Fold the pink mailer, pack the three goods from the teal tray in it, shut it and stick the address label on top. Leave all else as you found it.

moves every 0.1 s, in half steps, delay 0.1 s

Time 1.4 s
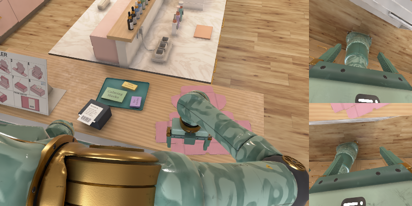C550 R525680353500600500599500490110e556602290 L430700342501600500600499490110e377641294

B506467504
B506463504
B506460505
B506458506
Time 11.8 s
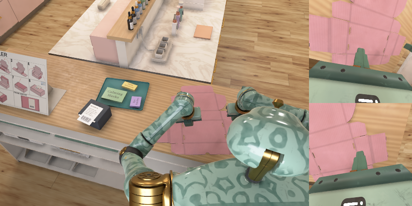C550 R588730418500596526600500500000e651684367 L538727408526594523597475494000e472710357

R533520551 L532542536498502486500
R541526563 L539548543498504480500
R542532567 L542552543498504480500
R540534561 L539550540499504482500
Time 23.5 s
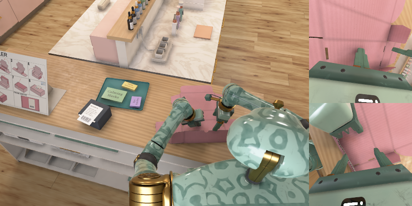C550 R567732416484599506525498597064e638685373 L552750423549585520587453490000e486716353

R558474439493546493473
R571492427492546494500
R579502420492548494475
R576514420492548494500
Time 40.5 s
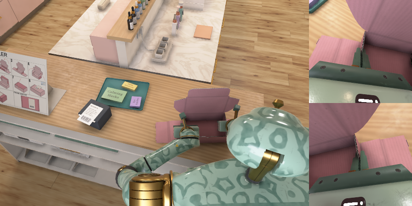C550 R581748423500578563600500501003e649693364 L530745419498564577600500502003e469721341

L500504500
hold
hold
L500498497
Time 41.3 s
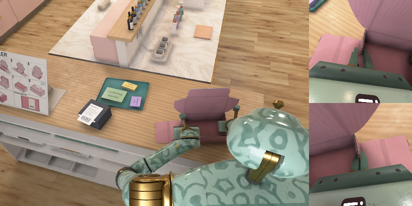C550 R581749423500578563600500500003e649693364 L530742415498567575600500502016e469721340

L495468462476500500500
L490476466472500499500
L485486468467500500500
L482490471466500501500
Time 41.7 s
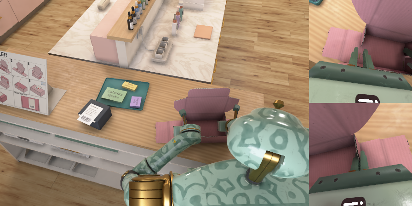C550 R581749423500578563600500501003e649693364 L529735405500581558600499502016e477725337

L479490474466500501500e558516493
L480492475467500500500e516494518
L480494475466500498500e443456560
L476496473462500500500e400422583
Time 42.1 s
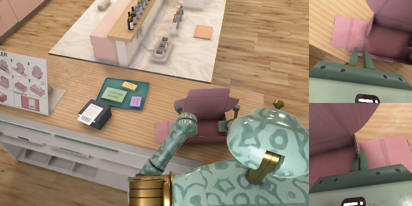C550 R581749423500578563600500501003e649693364 L525732398501593537600499500016e477723342

L473502473460498501484e405416571
L477508475469498501500e433436542
L481520479476498500500e460468512
L483544481480500499500e474496489
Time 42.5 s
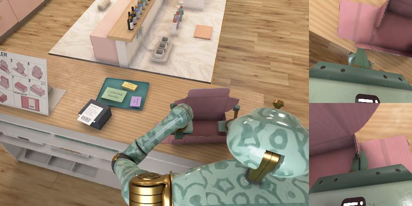C550 R581749423500578563600500501003e649693364 L520733393500599516600500501000e464711351

L484562482482500498500e481510476
L487568485483500499500e485512478
L489556497489500499500e491506487
L492530518494500500500
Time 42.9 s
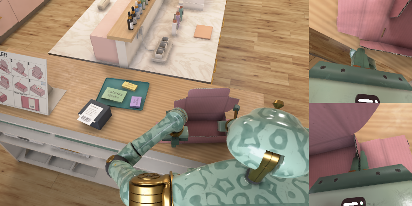C550 R581749423500578563600500501003e649693364 L516746388500600501600500501000e459712347

L500508538499500499500
L508500550499500496500
L516500553500500494500
L526498549500500492500
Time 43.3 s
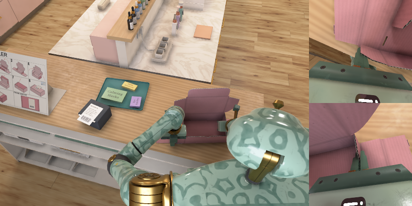C550 R581749423500578563600500501003e649693364 L517748397502600499600498501000e464711351

L535498547502500490500e543506515
L542500549503500489500
L549500545502500487500
L554500529501500489500
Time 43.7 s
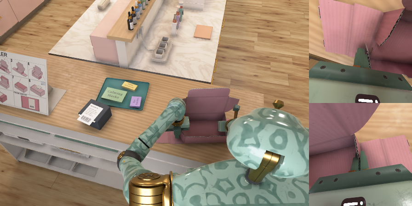C550 R581749423500578563600500501003e649693364 L524748405509600500600491501000e472712354

L553500508502500490500
L550500490
L542500478
L531502472
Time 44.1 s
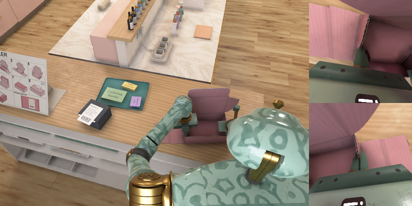C550 R581749423500578563600500501003e649693364 L536748407515599501599485500000e480713356

L521502476499500499500e508512490
L512502486
L504492499
L499470514
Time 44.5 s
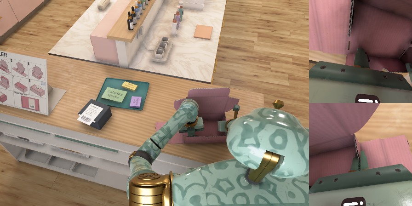C550 R581749423500578563600500501003e649693364 L540748402516599500599484501000e481714355

L497446524
L493426520
L492428512
L495460507e494476517
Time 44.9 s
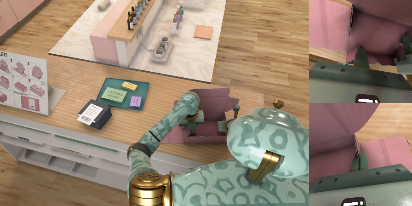C550 R581749423500578563600500501003e649693364 L539734406516599501599484500000e478705363

hold
hold
hold
hold
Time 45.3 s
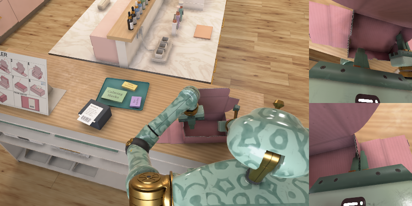C550 R581749423500578563600500501003e649693363 L539731406516599500599484501000e478704363

hold
hold
R500526497501500499506 L470500508505498506500
R500522497 L437500514511498509500
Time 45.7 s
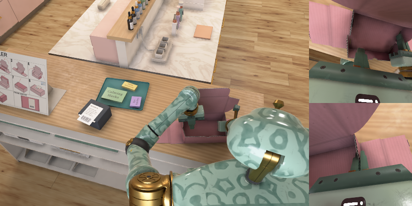C550 R581749423500578563600500501003e649693363 L539731406516599500599484500000e478704363

L413498517516500512500e446504479
L403502521519500515500e446510471
L401512528521498514500e451518461
L402522535521498508500e460528453
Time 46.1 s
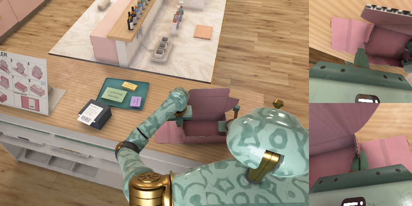C550 R581749423500578563600500501003e649693363 L521731410507599512600493500000e467705359

L403530536521498508500e466530450
L408534538521498508500e468526450
L422538533518500505500
L442544526514500503500
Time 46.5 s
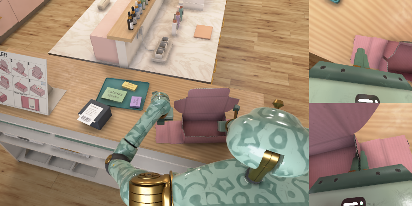C550 R581749423500578563600500501003e649693363 L498738418501596529600499501000e457711346

L468548515508500503500
L490548507
L499540501
L503530500
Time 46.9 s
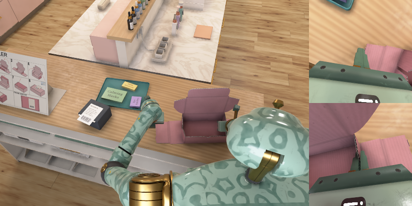C550 R581749423500578563600500501003e649693363 L492748421500594534600500501000e456714342

L506518500
L508508500
L511504501
L514504501
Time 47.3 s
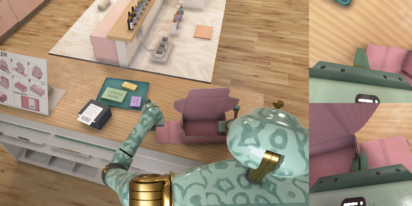C550 R581749423500578563600500501003e649693363 L493751421499594534600501501000e457715342

hold
hold
hold
L508504503
L510504502
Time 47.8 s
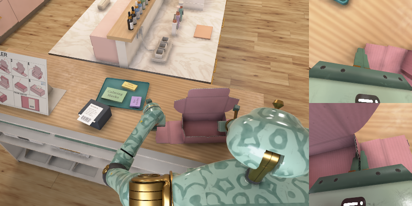C550 R581749423500578563600500501003e649693363 L494750421499594534600501501000e458715342

L510504502
L510504502500500497500
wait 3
L507500502
L508492503
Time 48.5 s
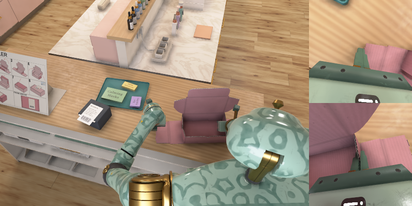C550 R581749423500578563600500501003e649693363 L494750421498594534600501501000e458715342

L510480502
L514470501
L518466502
L527464503500502492500
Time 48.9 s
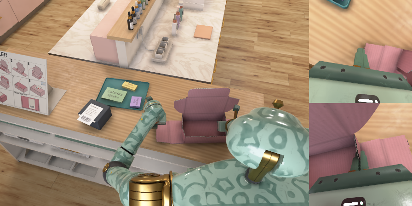C550 R581749423500578563600500500003e649694363 L495745421498594534600501501000e458713344

L534468502499504484500
L542478502500510476500
L552492504500512467500
L558512504500514462500
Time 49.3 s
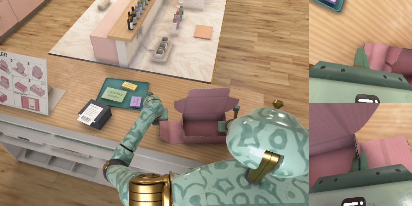C550 R581749423500578563600500500003e649693363 L500739421511593534599489497000e458713345

L559534503499514463500
L542564502497510476500
L515560505501504489500
L504534499
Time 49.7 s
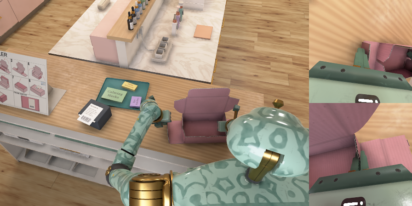C550 R581749423500578563600500500003e649694363 L509747422533589532594469489000e461717341

L506508500
L508482503
L513466502
L524458503e512494519
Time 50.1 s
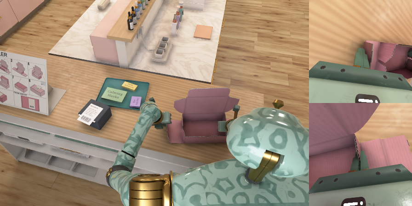C550 R581749423500578563600500500003e649694363 L509746422534588532594468489000e461717341

R500522497500500500506 L534454502500500500518
L538460503
L539474505499500499534
L538488503
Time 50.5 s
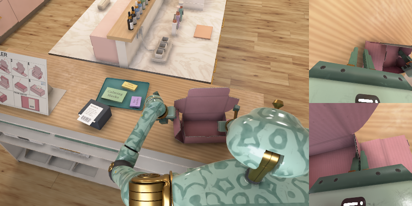C550 R581749423500578563600500500003e649694363 L516735422533588533594468490037e464715347

L535496503499500499513
L535496503
L535496503
L542496502
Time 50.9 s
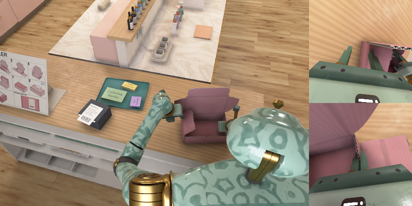C550 R581749423500578563600500500003e649694363 L523734422534588532594468490049e467715349

L550496501500502500495
L551502500
L544508501501500501497
L527518500505496509500
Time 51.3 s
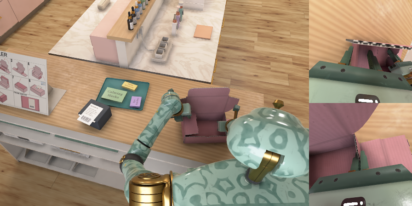C550 R581749423500578563600500500003e649694363 L533734422534588533594468489043e474715352

L511524501510492517495
L500528500515490522500
L501530499516490523490
L497530500517490522500
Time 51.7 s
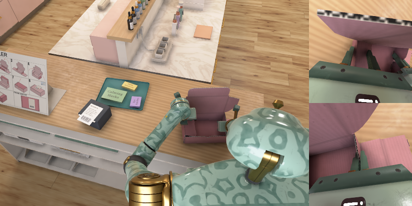C550 R581749423500578563600500500003e649694363 L533737422518588543598483494032e476716351

L500530497520490519490
L496530498520490517489
L497530500519492512490
L496532501514496506490
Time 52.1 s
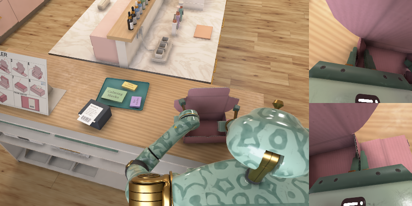C550 R581749423500578563600500500003e648694363 L531742422499580560600500501018e477720346

L496532501506500500491
L496526501500502500484
hold
L504518502497500500500
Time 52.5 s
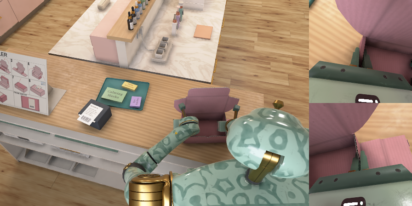C550 R581749423500578563600500500003e649694363 L530744422499577564600500501009e475720345

hold
L504518502
hold
hold
